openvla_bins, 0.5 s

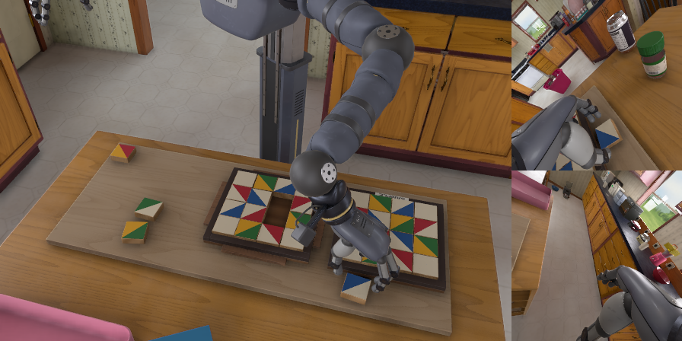R -461 -383 1146, 0 74 68, -75 45 -49, 96, tips 15 -12 123, 21 106 124, 4 106 125, -13 107 122, -28 104 102. L 179 184 825, 0 73 68, -92 -26 28, 54, tips 15 -12 124, 24 -81 125, 7 -82 125, -10 -40 66, -21 -39 60. Base. Camera 754, 0 -74 -68

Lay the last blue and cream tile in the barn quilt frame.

128 128 128 128 128 128 255 128 128 128 128 128 128 128 128 128 128 128 128 128 128 128 129 130 128 128 129 127 145 128 128 128 128 128 128 128 128 128 128 128 128 128 128 128 128 128 128
